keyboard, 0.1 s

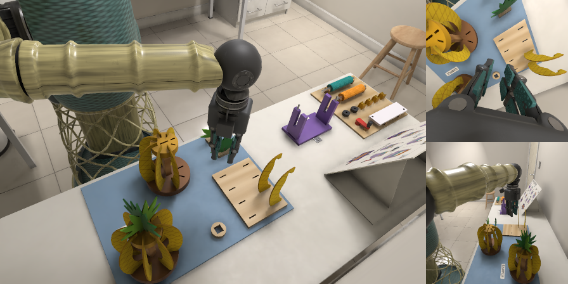R 54 536 432, -1 100 0, 97 1 -26, 25. Camera 760, 4 76 64, 100 -5 0

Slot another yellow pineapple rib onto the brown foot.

> d23 f4 w2 e9
